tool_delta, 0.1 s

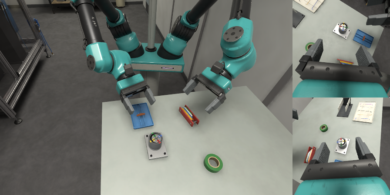R -8 408 367, 49 40 -77, -84 -1 -54, 74. L 183 384 374, -65 64 -41, -53 1 85, 94. Camera 1431, 1 71 70, 100 -2 0

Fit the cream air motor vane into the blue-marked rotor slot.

R503509483500494500519 L500500500
